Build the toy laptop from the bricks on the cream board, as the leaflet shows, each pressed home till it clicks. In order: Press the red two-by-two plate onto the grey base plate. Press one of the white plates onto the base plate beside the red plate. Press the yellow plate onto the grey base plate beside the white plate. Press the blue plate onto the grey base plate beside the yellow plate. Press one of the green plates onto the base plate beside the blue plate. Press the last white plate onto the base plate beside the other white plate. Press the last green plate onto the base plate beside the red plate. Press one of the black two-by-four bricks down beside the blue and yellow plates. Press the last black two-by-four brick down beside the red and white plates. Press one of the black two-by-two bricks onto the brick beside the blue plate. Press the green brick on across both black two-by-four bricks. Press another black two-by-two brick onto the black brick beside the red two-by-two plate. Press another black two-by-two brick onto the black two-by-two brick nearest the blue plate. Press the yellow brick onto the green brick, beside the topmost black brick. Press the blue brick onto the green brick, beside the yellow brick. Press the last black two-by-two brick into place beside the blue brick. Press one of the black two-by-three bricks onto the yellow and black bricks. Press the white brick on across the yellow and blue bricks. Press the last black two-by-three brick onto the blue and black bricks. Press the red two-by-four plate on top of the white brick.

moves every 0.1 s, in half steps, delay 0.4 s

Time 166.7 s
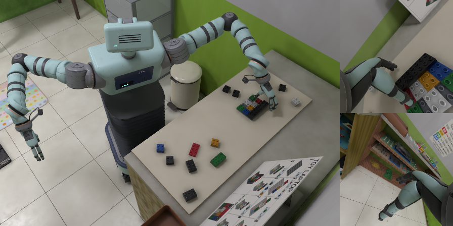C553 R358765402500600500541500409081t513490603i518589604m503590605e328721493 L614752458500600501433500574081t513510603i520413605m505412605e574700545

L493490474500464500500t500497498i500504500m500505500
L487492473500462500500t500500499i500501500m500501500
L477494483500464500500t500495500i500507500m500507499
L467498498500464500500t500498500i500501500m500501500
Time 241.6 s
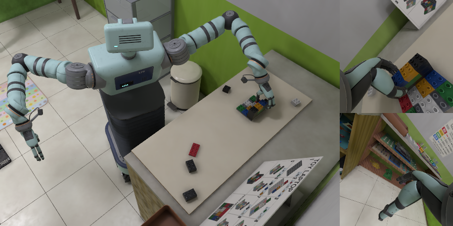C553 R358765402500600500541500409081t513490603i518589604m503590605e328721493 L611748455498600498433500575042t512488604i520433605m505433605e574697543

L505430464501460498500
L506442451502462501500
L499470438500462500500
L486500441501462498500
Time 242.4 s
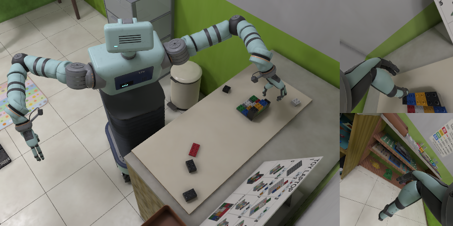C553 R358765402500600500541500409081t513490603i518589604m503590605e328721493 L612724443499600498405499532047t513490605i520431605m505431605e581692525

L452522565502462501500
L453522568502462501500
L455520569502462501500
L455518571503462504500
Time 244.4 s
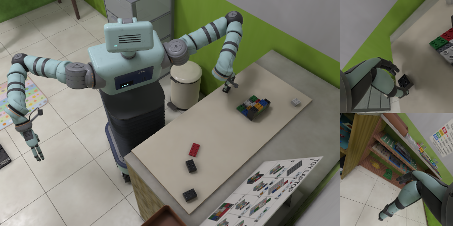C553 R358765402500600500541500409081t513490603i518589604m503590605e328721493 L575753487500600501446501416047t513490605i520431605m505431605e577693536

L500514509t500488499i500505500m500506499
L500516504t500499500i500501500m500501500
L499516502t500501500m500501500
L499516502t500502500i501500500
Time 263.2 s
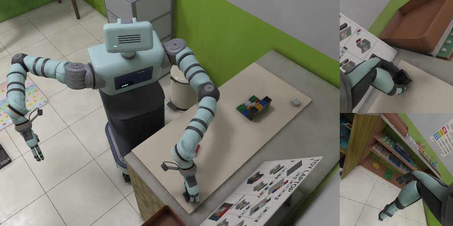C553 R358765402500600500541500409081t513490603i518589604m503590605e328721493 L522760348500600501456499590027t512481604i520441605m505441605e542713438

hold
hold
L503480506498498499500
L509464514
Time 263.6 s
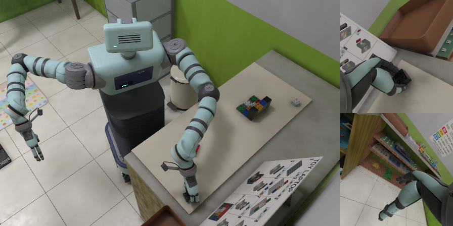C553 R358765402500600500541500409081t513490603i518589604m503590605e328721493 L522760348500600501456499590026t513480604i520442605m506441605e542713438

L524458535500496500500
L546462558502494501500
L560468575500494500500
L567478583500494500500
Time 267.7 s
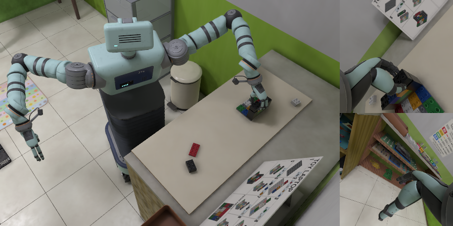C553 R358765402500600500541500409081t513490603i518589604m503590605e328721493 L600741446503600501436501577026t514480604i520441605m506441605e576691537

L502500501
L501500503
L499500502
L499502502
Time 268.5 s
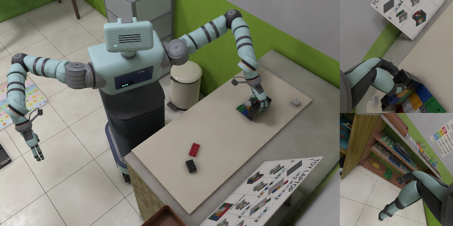C553 R358765402500600500541500409081t513490603i518589604m503590605e328721493 L600742446506600501437502578026t514480604i520441605m506441605e576691537

L499502502t501472490i499515496m499512496
L499506502t502468486i498517494m499515494
L499512502t503467485i498518494
L499518502
L501522503t503467486
L501524503
L501526503
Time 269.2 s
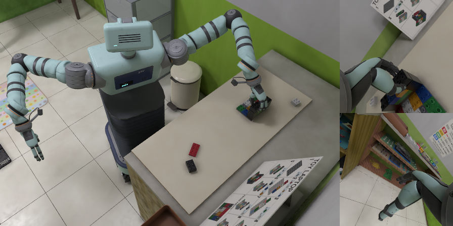C553 R358765402500600500541500409081t513490603i518589604m503590605e328721493 L600743446506600501437503578025t513479604i520441605m506441605e576691537

L501526503
L501526503
hold
hold
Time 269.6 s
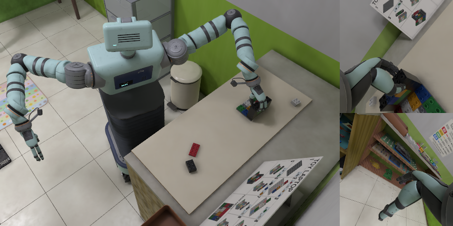C553 R357765402500600500541500409081t513490603i518589604m503590605e328720493 L600744445506600501437504578025t512479604i520441605m506441604e576691537

L501514503t502483495i499510498m499508498
L501502503t500501500i500501500m500501500
L502502501i500499500m500499500
Lt500501500i500498500
Lt500501500i500497500m500497500
L500500504t500501500i500497500m500497500
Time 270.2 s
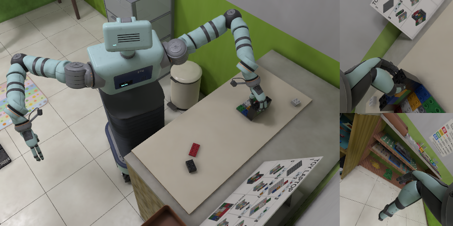C553 R357765402500600500541500409081t513490603i518589604m503590605e328721492 L600744446506600501437503577026t512479604i520441605m505441604e576691537

Lt500505500i500496500m500495500
L499496502m500495501
L499484502500496500500t500508500i500494500m500493501
L501468503500488500500m500496501
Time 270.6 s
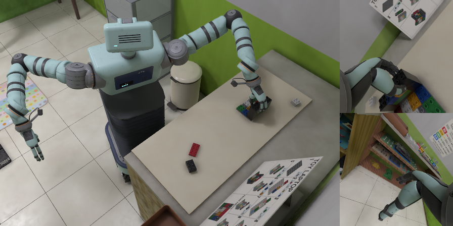C553 R358765402500600500541500409081t513490603i518589604m503590605e328721493 L600744445506600501437502578031t512482604i520439605m505439604e576691537

L511458506500476500500m500498500
L527454510499466502500t500501501
L545466517499462502500
L562482524500462500500
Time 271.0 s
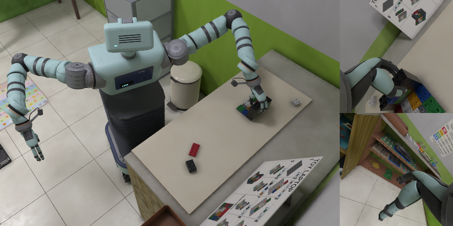C553 R358765402500600500541500409081t513490603i518589604m503590605e328721493 L600743446505600502436502577041t512487604i520434605m505433605e576691537

L570498526500462500500
L572508527500462500500
L572512527500462500500
L572514527498460499500
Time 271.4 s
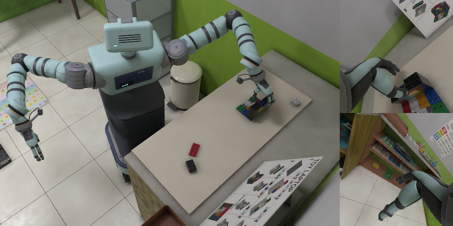C553 R358765402500600500541500409081t513490603i518589604m503590605e328721493 L606735448504600502420502560047t512491605i520431605m505431605e577691536

L572516527498460499500
L572514527498462499500
L570514526500462500500
L570514526500460500500
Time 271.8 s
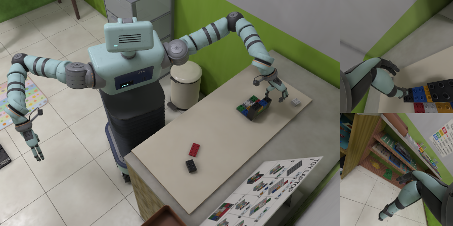C553 R358765402500600500541500409081t513490603i518589604m503590605e328721493 L621736453502600503406501535047t512490605i520431605m505431605e578692533

L570518526499460497500
L568520525499462497500e513514455
L560524523499462497500e511514454
L550526517499462497500e511524454
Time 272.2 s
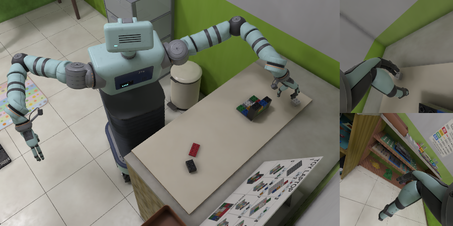C553 R358765402500600500541500409081t513490603i518589604m503590605e328721493 L637739458500600502400500506047t512490605i520431605m505431605e581695527

L535530514499462497500e512526452
L522532509498464499500
L511528506498472499500
L503520504501484498500
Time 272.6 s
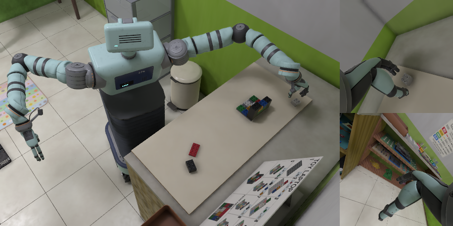C553 R358765402500600500541500409081t513490603i518589604m503590605e328721493 L652744464500600501403500476047t512490605i520431605m505431605e584698518

L499510502501494498500
hold
hold
hold
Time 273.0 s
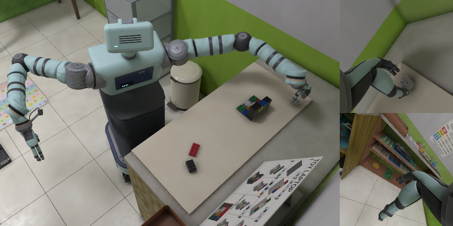C553 R358765402500600500541500409081t513490603i518589604m503590605e328721493 L658751466500600500412500452047t512490605i520431605m505431605e586703510

L496502503t501501500m500501500
L494508506t501494499i500503500m500503500
L497512505t500499500i500502500m500502500
L499514502t500496500i500503500m500503500
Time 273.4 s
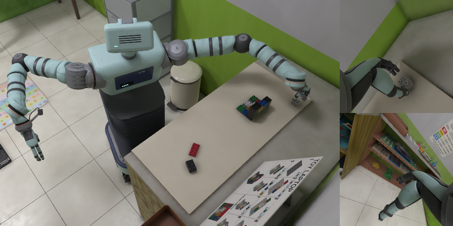C553 R358765402500600500541500409081t513490603i518589604m503590605e328721493 L658753466500600500414500449047t512490605i520431605m505431605e586703509

L499516502t501487498i499508499m500507498
L499516502t500497500i500501500m500501500
L497512501t500491498i500505499m500505499
L497508501t499504500i500499500m500499501
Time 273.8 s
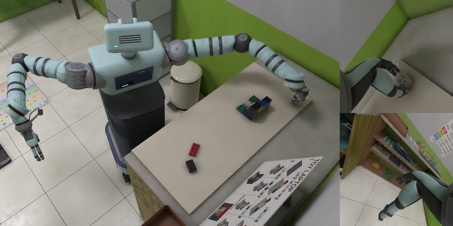C553 R358765402500600500541500409081t513490603i518589604m503590605e328721493 L657756466500600500414500449043t513488605i520433605m505433605e586704510

hold
Lt500506501i500499501
Lt500503501
Lt500496500i500504500m500505500
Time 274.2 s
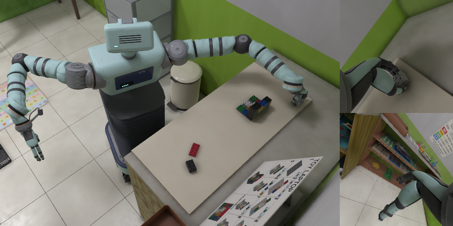C553 R358765402500600500541500409081t513490603i518589604m503590605e328721493 L657759466500600500414500450030t513480604i520437605m505437604e586705509

Li500505500
Lt500495500i500505500m500505500
Lt500501500i500505500m500505500
Lt500496499i500502499m500502499
Lt501485497i499505499m500505498
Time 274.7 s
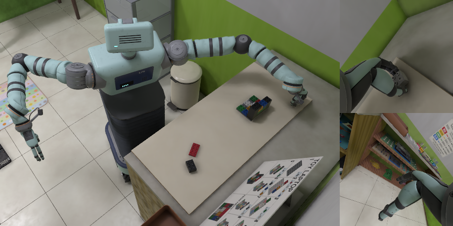C553 R358765402500600500541500409081t513490603i518589604m503590605e328721493 L657760466500600500414500450035t513485605i520437605m505437605e586705509

Lt502475493i499508498m499508497
Lt503475492i499510497m499510496
Li499513497m499512496
Lt502477493
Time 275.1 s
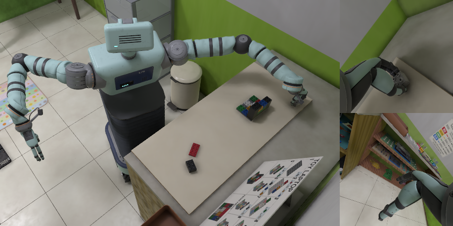C553 R358765402500600500541500409081t513490603i518589604m503590605e328721493 L657760466500600500414500450029t512484604i520442605m506442605e586705509

hold
Li498513496
hold
L499490502500502500500
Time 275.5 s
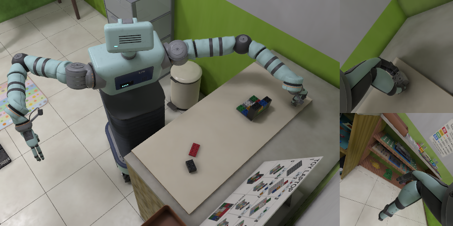C553 R358765402500600500541500409081t513490603i518589604m503590605e328721493 L657760466500600500414500450026t513480604i520441605m505441605e586705509

L499480502500506500500
L495466502500516500500
L488452501500526500500
L478442495500534500500
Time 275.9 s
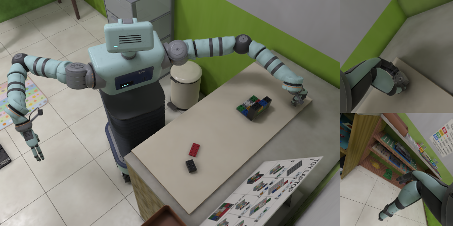C553 R358765402500600500541500409081t513490603i518589604m503590605e328721493 L657760466500600500414500450026t513480604i519442605m505442605e586705509

L463436489500536500500
L450438487500536500500
L441442487500534500500
L436446484499534502500
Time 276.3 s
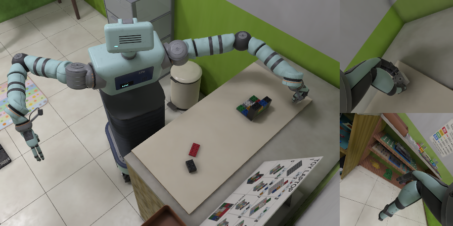C553 R358765402500600500541500409081t513490603i518589604m503590605e328721493 L657753466500600501408500460026t513480604i519442605m505442605e585702513

L434450483499536502500
L432452482499536502500
L432452482499536502500
L432452482499536502500
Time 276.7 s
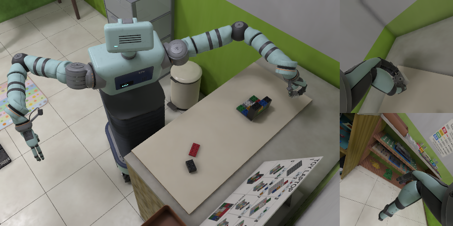C553 R358765402500600500541500409081t513490603i518589604m503590605e328721493 L647741463501600501401501486026t513480604i519442605m505442605e582696523

L432452482499536502500
L431458481499536502500
L427468480501534503500
L432494482501534503500
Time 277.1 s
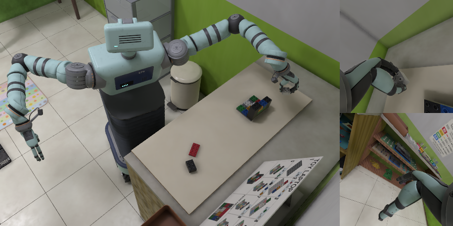C553 R358765402500600500541500409081t513490603i518589604m503590605e328721493 L632730459501600500401501513026t513480604i519442605m505442605e579693531

L446530487499536502500t501476492i499512497
L463552492499536502500
L480558496499536502500
L492554498499536502500e497508514
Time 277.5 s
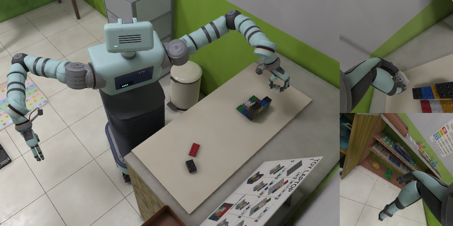C553 R358765402500600500541500409081t513490603i518589604m503590605e328721493 L617722455501600500408501539026t513480604i519442605m505442605e576691536

L497542501499536502500
L499530502498530499500
L499524502500518500500
L499516502500510500500
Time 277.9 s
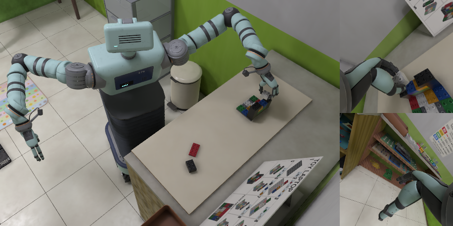C553 R358765402500600500541500409081t513490603i518589604m503590605e328721493 L608732452501600500422501563026t512480604i519441605m505442605e574690540

hold
hold
hold
L496500503499498502500
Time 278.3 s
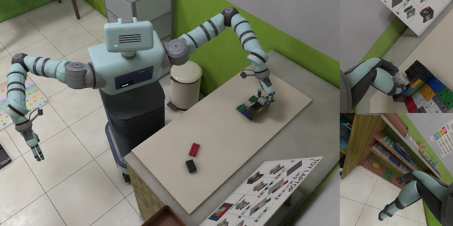C553 R358765402500600500541500409081t513490603i518589604m503590605e328721493 L608740452501600500437501578026t512480604i519441605m505442605e574691542

L495502502498498504500
L496502500
L496502498
L498502499
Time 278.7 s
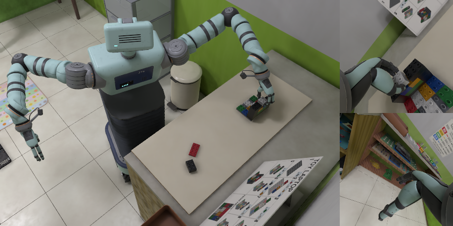C553 R358765402500600500541500409081t513490603i518589604m503590605e328721493 L608741452501600499439501579026t512480604i519441605m505442605e573691542

hold
L500500500
L500500500
L499500502
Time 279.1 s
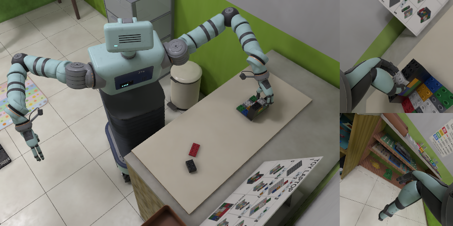C553 R358765402500600500541500409081t513490603i518589604m503590605e328721493 L607742452499600499438500578026t512480604i519441605m505442605e574691542

L498502504
hold
hold
hold
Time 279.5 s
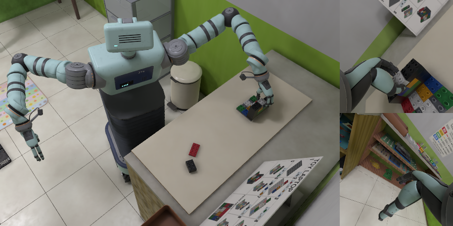C553 R358765402500600500541500409081t513490603i518589604m503590605e328721493 L608743452499600499438501578026t512480604i519441605m505442605e574692542

L499506502t503469488i499516495m500516494
L499512502t504467486i498517494m500517493
L499518502
L499520502
L501522503
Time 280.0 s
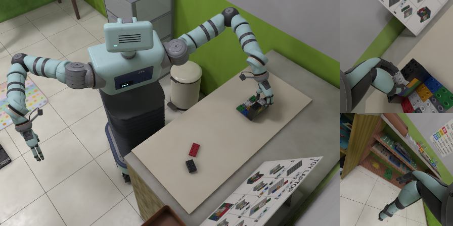C553 R358765402500600500541500409081t513490603i518589604m503590605e328721493 L608743452499600499438501578026t512480604i519441605m505442605e574691542

L501528503
hold
hold
L502526501
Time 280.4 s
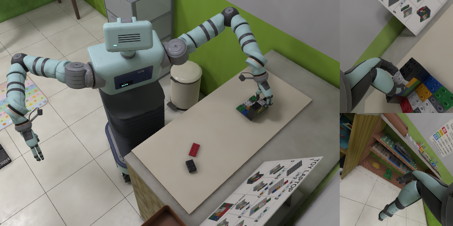C553 R357765402500600500541500409081t513490603i518589604m503590605e328720493 L607744452500600498438502578025t511479604i519442605m506442605e574691542

hold
L502524501t504475492i500513497m499513496
L502514501t501491498i500505499m500505499
L502504501t500501500i500499500m500499500
L501502503t500501500i499499500
Lt500501500i499498500m500498500
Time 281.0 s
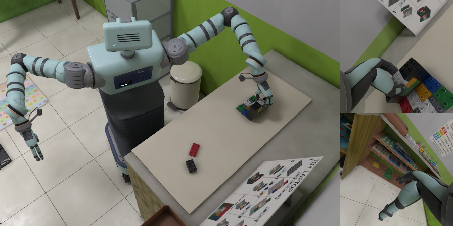C553 R357765402501600500541500409081t513490603i518589604m503590605e328721492 L607745452500600498438502578025t511479604i519441605m506442604e574691541

Lt500501500i500497500m500497500
Lt500503500i500495500m500496500
Li500497500
L499494502t500505500i500497500m500497500
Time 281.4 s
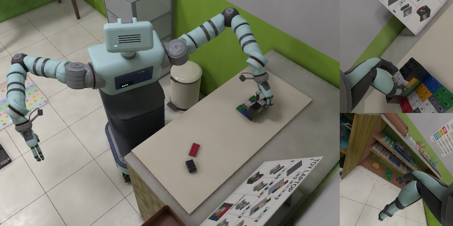C553 R358765402500600500541500409081t513490603i518589604m503590605e328721492 L608745452499600499438501578029t511482604i519440605m505440604e574692542

L497474501500496500500t501507500i501495500m500495500
L495452497500492500500m500495501
L478440482501482498500
L456440463501474498500t501501501
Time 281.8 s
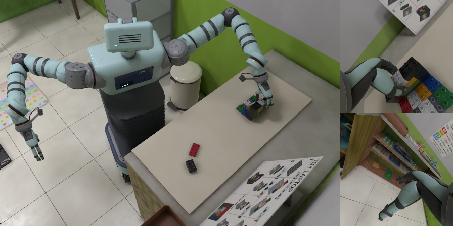C553 R358765402500600500541500409081t513490603i518589604m503590605e328721493 L608745452499600499438500578036t511485604i519436605m505436604e574691542

L436464446501470498500
L424494435502470496500i500500501
L419510430502470496500
L419516430501470498500e531520385
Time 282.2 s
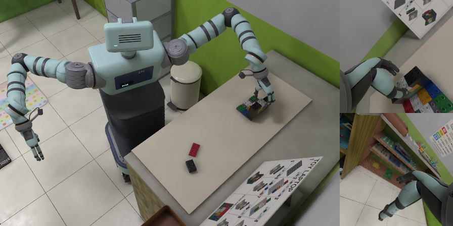C553 R358765402500600500541500409081t513490603i518589604m503590605e328721493 L604735449500600499430501572047t512491604i520431605m505431605e574691541

L420518433501470498500e521518375
L420518433504470497500e507512366
L420520433503470499500e490502364
L418518432503470499500e472488365
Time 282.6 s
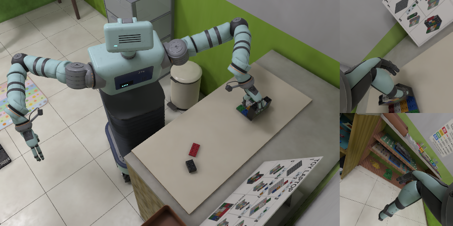C553 R358765402500600500541500409081t513490603i518589604m503590605e328720493 L588734434502600500416501554047t513491605i520431606m505431605e581694524

L418518432503470499500e457474371
L420518433501470498500e443468377
L419518435501470498500e430470384
L420520433503472499500e418476389
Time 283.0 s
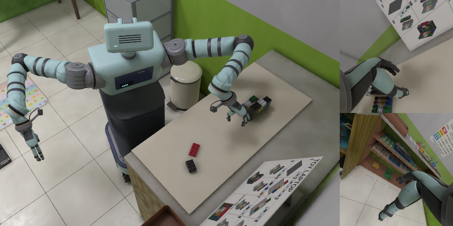C553 R358765402500600500541500409081t513490603i518589604m503590605e328721493 L571739419503600503406502533047t513491605i520431606m505431605e583696496

L423516432503472499500e406480396
L422516434501470498500e398492406
L422516434501470498500e397510416
L424518438500472500500e393522423
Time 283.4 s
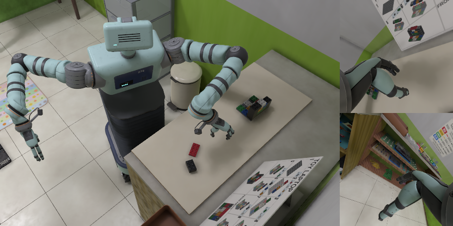C553 R358765402500600500541500409081t513490603i518589604m503590605e328720493 L553743404503600505401503510047t513491605i520431606m505431605e571689469

L434520445502472501500e399536435
L447518454502472501500
L464522470500480500500
L477520483500490500500
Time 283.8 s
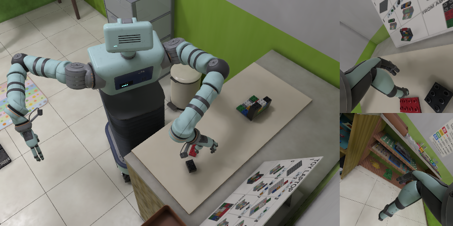C553 R358765402500600500541500409081t513490603i518589604m503590605e328720493 L536747388503600509401504487047t513491605i520431606m505431605e549687448

L489510494500496500500
L500502500
L503498504497500501500
hold
